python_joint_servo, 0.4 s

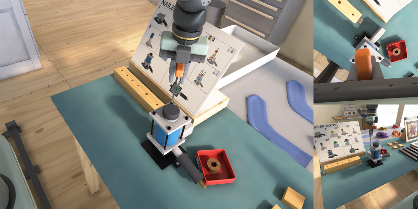R joints 5 25 3 93 -1 63 -47, 569 -23 1100, 0 0 -100, 71 -70 0, 19. Torso joints 574. Camera 200 -342 1474, 49 51 -71, 78 -62 9
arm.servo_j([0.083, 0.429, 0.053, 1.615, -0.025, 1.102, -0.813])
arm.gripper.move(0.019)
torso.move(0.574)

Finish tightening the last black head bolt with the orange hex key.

arm.servo_j([0.085, 0.437, 0.056, 1.635, -0.027, 1.074, -0.825])
arm.gripper.move(0.000)
